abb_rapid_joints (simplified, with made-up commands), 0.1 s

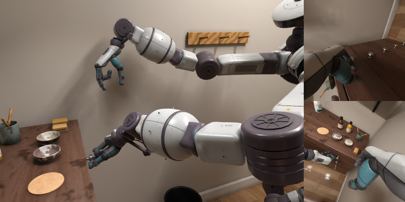R joints 116 -22 -23 37 29 -93 -3, 894 276 1049, -20 -7 -98, 72 66 -20, 38, tips 21 18 153, 21 98 155, 9 54 92. L joints 99 68 -81 97 36 -37 -21, 856 507 787, 55 61 -57, -61 76 23, 8, tips 20 -38 153, 24 -78 155, 9 -55 93. Torso joints 332. Camera 362 1091 1275, 36 -88 -31, -92 -38 -1
T_ROB_R: MoveAbsJ [116.2,-21.6,-22.9,37.1,29.4,-92.7,-3.4], v10, fine, tool0;
T_ROB_R: g_MoveTo 38.0;
T_ROB_R: Set_thumb [21.0,17.8,153.1];
T_ROB_R: Set_index [21.2,98.3,154.7];
T_ROB_R: Set_middle [8.8,54.1,92.5];
T_ROB_L: MoveAbsJ [99.4,68.4,-80.6,97.1,35.8,-37.2,-21.5], v10, fine, tool0;
T_ROB_L: g_MoveTo 8.3;
T_ROB_L: Set_thumb [19.5,-37.9,153.2];
T_ROB_L: Set_index [23.7,-78.3,155.0];
T_ROB_L: Set_middle [8.9,-54.9,92.8];
Set_torso [331.6];

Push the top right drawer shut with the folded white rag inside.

T_ROB_R: MoveAbsJ [116.3,-21.7,-22.9,36.6,29.5,-92.4,-3.5], v20, fine, tool0;
T_ROB_R: g_MoveTo 37.5;
T_ROB_R: Set_index [21.2,97.4,155.0];
T_ROB_R: Set_middle [8.8,54.5,92.2];
T_ROB_L: MoveAbsJ [99.7,68.1,-80.8,95.5,37.2,-36.2,-22.9], v80, fine, tool0;
T_ROB_L: g_MoveTo 14.5;
T_ROB_L: Set_thumb [17.5,-32.3,154.1];
T_ROB_L: Set_index [23.9,-77.9,155.5];
T_ROB_L: Set_middle [8.9,-54.9,92.9];
